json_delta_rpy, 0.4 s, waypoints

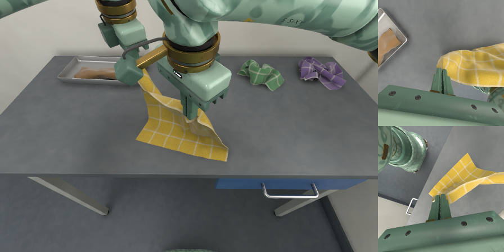R 387 -3 1076, 11 0 -99, 75 66 9, 2. L 544 132 1071, 11 1 -99, -81 -57 -9, 2. Base. Head 0 52. Camera 159 0 1321, 62 0 -79, 0 -100 0

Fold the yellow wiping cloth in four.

{"right": {"position": {"x": -7.3, "y": 41.3, "z": 45.8}, "rotation": {"roll": 2.5, "pitch": -3.1, "yaw": -13.1}, "grip": 0.00}, "left": {"position": {"x": 18.8, "y": 1.0, "z": 45.1}, "rotation": {"roll": 2.1, "pitch": -3.3, "yaw": -11.4}, "grip": 0.00}, "base": {"forward": 0.1, "left": 0.0, "turn_left": 0.0}, "head": {"pan": 0.1, "tilt": 0.0}}
